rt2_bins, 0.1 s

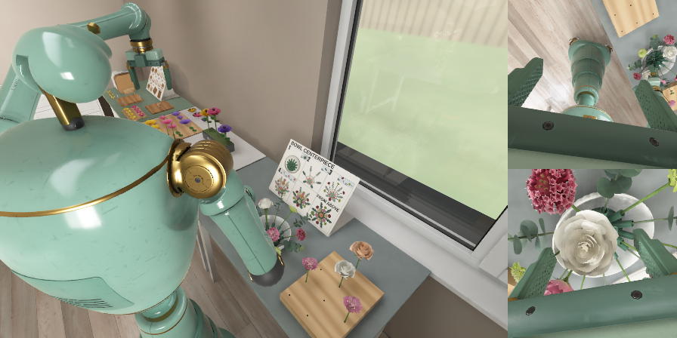R 298 -299 982, 21 -15 -97, 90 41 13, 92. L 486 69 1493, 0 0 -100, 0 -100 0, 110. Base. Camera -399 -400 1816, 79 10 -61, 11 -99 -3

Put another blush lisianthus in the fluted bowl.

0 126 130 133 128 128 127 42 128 128 128 128 128 128 0 128 128 128
